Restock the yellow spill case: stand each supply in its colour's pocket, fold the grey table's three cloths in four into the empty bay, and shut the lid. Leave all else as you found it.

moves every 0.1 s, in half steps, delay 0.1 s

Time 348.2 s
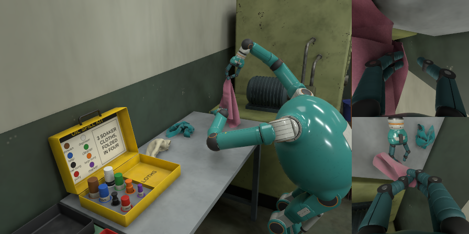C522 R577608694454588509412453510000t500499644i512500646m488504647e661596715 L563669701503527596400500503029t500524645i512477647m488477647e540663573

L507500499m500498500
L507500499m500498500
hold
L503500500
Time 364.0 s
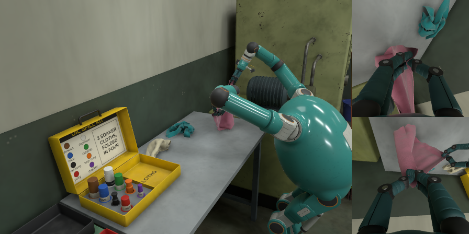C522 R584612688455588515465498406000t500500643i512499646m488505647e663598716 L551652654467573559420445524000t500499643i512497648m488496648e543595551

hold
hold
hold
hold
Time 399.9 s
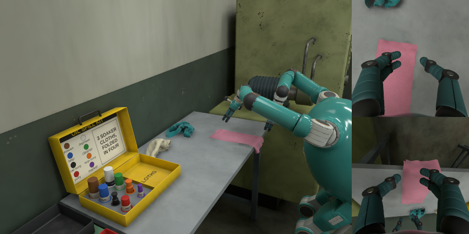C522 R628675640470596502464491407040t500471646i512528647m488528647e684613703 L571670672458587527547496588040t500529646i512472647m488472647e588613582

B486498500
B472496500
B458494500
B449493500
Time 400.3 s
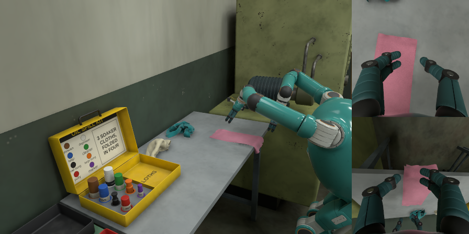C522 R641675635471596502464491407040t500471646i512528647m488528647e694613699 L584670666458587526547496588040t500529646i512472647m488472647e598613578

B444492499
B443491499
B447492500
B454493500
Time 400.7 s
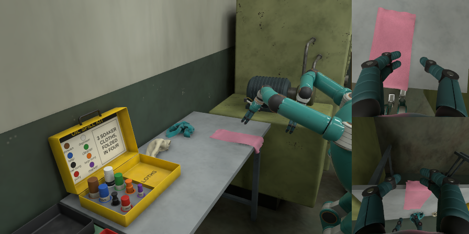C522 R662675626470595502463491407040t500471646i512528647m488528647e717613689 L605670657458587527547496588040t500529646i512472647m488472647e621613568

B466495500
B480497500
B493499500
hold
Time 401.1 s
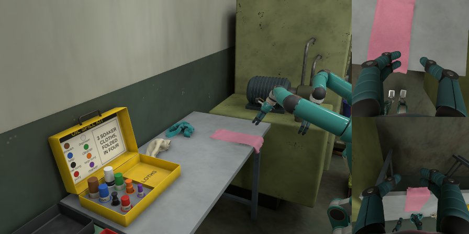C522 R672675622470595502463491407040t500471646i512528647m488528647e727613685 L615670653458586527547496588040t500529646i512472647m488472647e631613564

hold
hold
hold
hold
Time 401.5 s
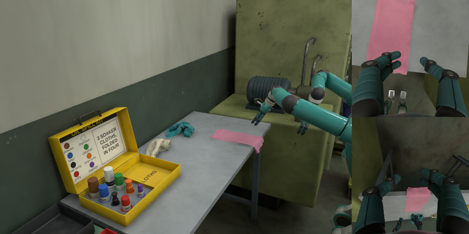C522 R671675622470595502463491407040t500471646i512528647m488528647e726613685 L614670653458587527547496588040t500529646i512472647m488472647e631613564

hold
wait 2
L500502500502502499500
L499506498505506496500e490496487
L498510497508510494500e485490478
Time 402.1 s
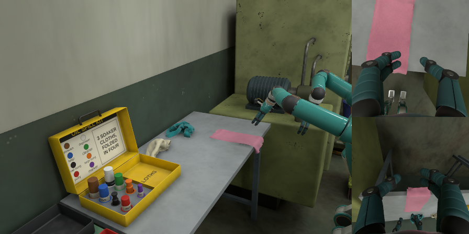C522 R671675622470595502463491407040t500471646i512528647m488528647e726612685 L614671653459587529548494587040t500529646i512472647m488472647e630612562

L499514496508514491500e482490471
L501520492510518490500e477492465
L503518488514518486500e475484456
L505522481516518482500e476480450
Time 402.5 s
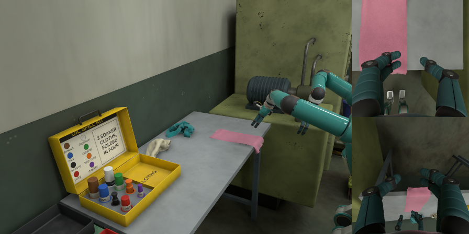C522 R671675622470596502463491407040t500471646i512528647m488528647e726612685 L615675651473586542559480578040t500529646i512472647m488472647e625610555

L507524474519518479500e473484443
L510520467523516477500e473484437
L512516460523514474500e474486431
L515514455525512473500e474492429
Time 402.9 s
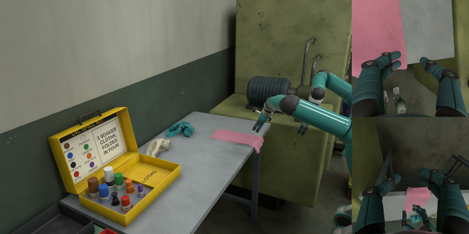C522 R671675622470596502463491407040t500471646i512528647m488528647e726613685 L617679645491582556562460568040t500529646i512472647m488472647e619606541

L514504453529506472500e479490425
L512502447530500471500e483492427
L509492447533496471500e485496423
L506486447535492473500e489496425
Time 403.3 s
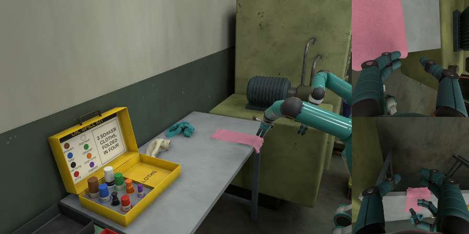C522 R671675622470595502463491407040t500471646i512528647m488528647e726613685 L620678634507566574551434555040t500529646i512472647m488472647e616603525

L501484446531488475500e491500428
L497478448531486478500e495502433
L496480452528484480500e497504438
L492480458525482483500
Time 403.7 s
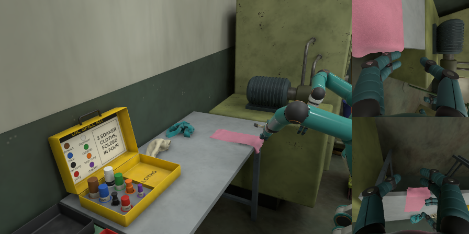C522 R671675622470595502463491407040t500471646i512528647m488528647e726613685 L620674623508546589533415541040t500529646i512472647m488472647e615603510

L489484463520484487500
L489484470517486489500
L491488476512490493500
L496494485508494497500
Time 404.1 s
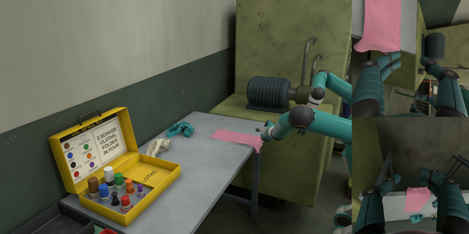C522 R671675622470596502463491407040t500471646i512528647m488528647e726613685 L617670616500533594521408532040t500529646i512472647m488472647e615604502

hold
L499500498
L500500500500500500500
L500500500
hold
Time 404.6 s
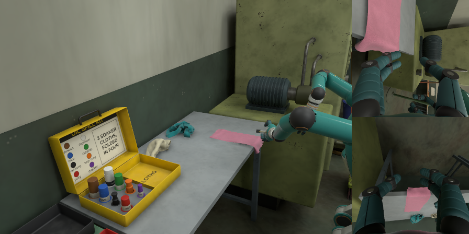C522 R671675622470596502463491407040t500471646i512528647m488528647e726613685 L617670615500532595520407532040t500529646i512472647m488472647e615604501

R497500502501498502500 L500502500500498500500
R492502503504494502500t500499500i500501500m500501500 L499504498502496499500t500501500i500498500m500499500
R483504508511490504500 L502508499504496499500
R475506510516486508500i500501500m500501500 L502512499506492501500t500501500e494514505
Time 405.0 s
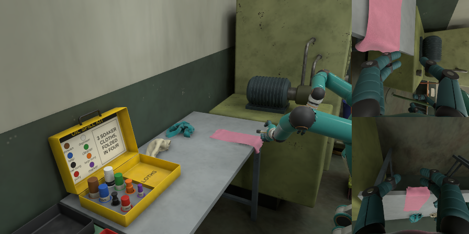C522 R670676623469595503466493406041t500471646i512528647m488528647e725613685 L617670615498531595519407531041t500530646i512471647m488472647e615604502

R470508514517482509500t500498500i500502500m500502500 L500514497507490499500t500502500i500499500m500498500
R468508515517480509500t500499500i500501500m500501500 L502514496507490499500
R467508516519478511500t500498500i500502500m500502500 L503516498507490499500t500502500i500498500m500498500e492518509
R468508515519478511500 L503516498507490499500e491526507
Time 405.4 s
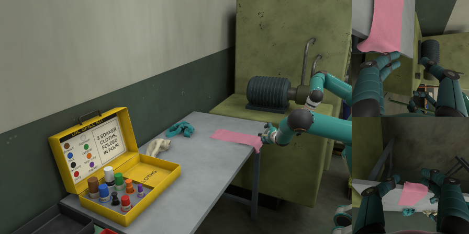C522 R663677626462592511480504402044t500469646i512530647m488530647e722614684 L617673615492527596517405528044t500531646i512470647m488470647e613608504

R468508515519480511500t500498500i500503500m500503500 L500516497507488499500t500502500i500498500m500498500e491526507
R467508516519480511500i500501500m500501500 L501516494507488499500e491526505
R467508516520480509500t500498500i500502500m500502500 L502516496507490499500t500502500i500498500m500497500e491526505
R468508515520480509500 L502516496506490501500m500498500e492528506
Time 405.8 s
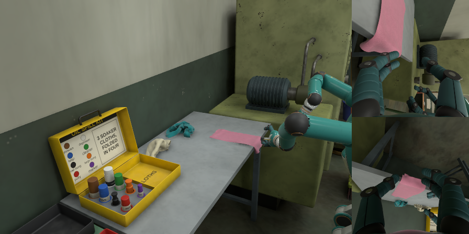C522 R655679630453586517495517402047t500467646i512532647m488531647e719616683 L617677614483521596514404524048t500533646i512468647m488468647e611614505

R468510515519480511500t500497500i500503500m500503500 L500516497506488501500t500502500i500498500m500498500
R470510516519480511500t500499500i500501500m500501500 L502514499507490499500
R471508515519478511500t500498500i500503500m500503500 L503514498507490499500t500502500i500497500m500498500
R474510513519478511500i500501500m500501500 L502518496507488499500i500498500
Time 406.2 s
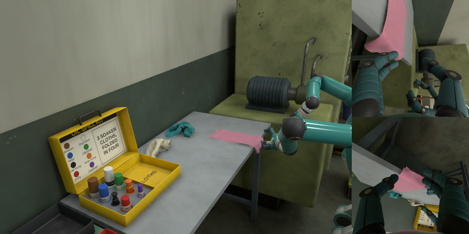C522 R648681633443579522509532406051t500465646i512533647m488533647e718619684 L618680613476517596513403520051t500535646i512467647m488467647e610619508

R479512509521482511500t500497500i500503500m500503500 L500516497508488501500t500502500i500498500m500497500
R482514506523486513500t500499500i500501500m500501500 L502514499508490501500m500498500
R482514504523488513500t500498500i500502500m500502500 L502514499507490499500t500502500i500498500m500498500
R487514503526488513500 L502514496507490499500
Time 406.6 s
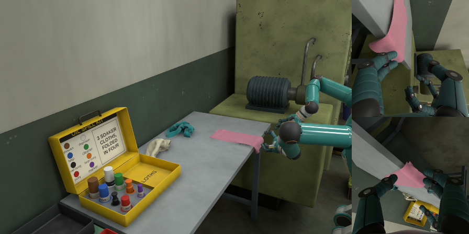C522 R643683635434570526517548414055t500463646i512535647m488535647e716623683 L618683613468511594511402516055t500537646i512465647m488464647e609626511

R490516503526488513500t500498500i500503500m500503500e478516492 L502514496507488499500t500502500i500498500m500498500
R488516501524488514500i500502500m500502500e477518487 L500514497507488499500
R490514500524490514500t500498500i500502500m500502500 L502514499507490499500t500502500i500498500m500498500
R490516500526490513500 L502514499507490499500i500498500
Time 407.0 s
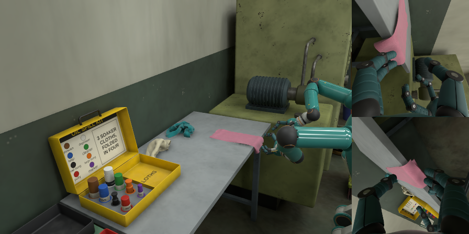C522 R640686636424557532519565427059t500462646i512538647m488537647e711627681 L618686612460506591510401511058t500538646i512463647m488463647e608632515

R494516499517492509500 L503514498504492499500
Ri500501500m500501500
L500500500
hold
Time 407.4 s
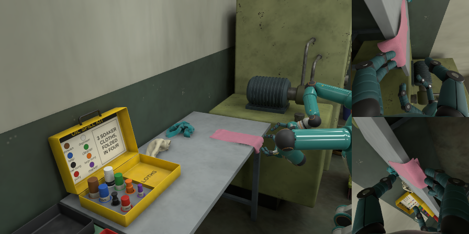C522 R639688636420550534518573434061t500461646i512538647m488538646e709629681 L618688612456504590509401509061t500539646i512461647m488462647e608635517

hold
hold
R496508501512496506500t500498500i500501500m500501500 L500506500503496500500t500502500i500499500m500498500
R493514501521490511500i500502500m500502500 L502512499506490501500i500498500
R491518502526488513500 L500514497507488499500t500502500m500498500
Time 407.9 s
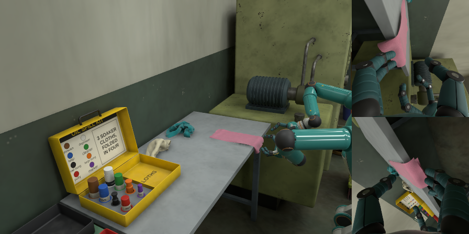C522 R639689636418545535517578439062t500460646i512539647m488539646e708632680 L618689611454503589509401508062t500540646i512461647m488461647e608638518

R491516502526488513500t500498500i500502500m500502500 L499512498507490499500t500502500i500498500m500498500
R493516501526490513500i500502500m500502500 L500512500508490501500i500498500
R493514501524490514500t500498500i500502500m500502500 L503512500508488501500t500502500i500498500m500498500
R491514502524488514500 L500512500507488499500
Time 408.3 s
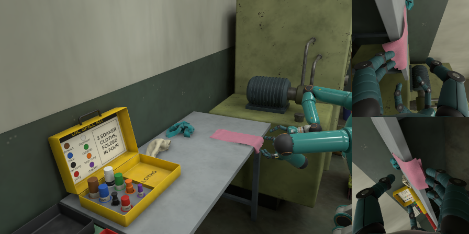C522 R636692636411530535513589457066t500458646i512541647m488541646e705638678 L618691611447497584508400502066t500542645i512459646m488459647e609645522

R493512501526488513500t500498500i500502500m500502500e484514490 L500512500507490499500t500502500i500498500m500498500
R493512501524490514500 L500512500507490499500e505524519
R493512501520492512500 L499512498506490501500
R497508502512496506500
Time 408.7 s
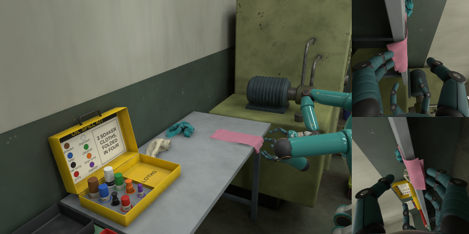C522 R635695636406514531506597475070t500456646i512543647m488543646e702641676 L618694611440493580508400498069t500544645i512457646m488458647e610651525

R500504500
hold
hold
hold
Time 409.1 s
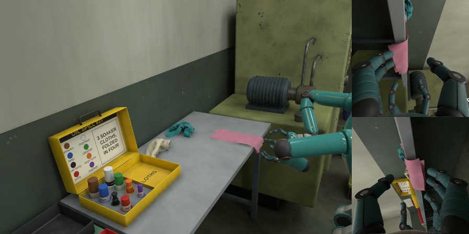C522 R635695636405512530505597478070t500456646i512543646m488543646e702642676 L618694611439493579508400497070t500544645i512457646m488457647e610651525

hold
L498500501
hold
L498500501
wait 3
R496508501507500505500 L498508501502498499500
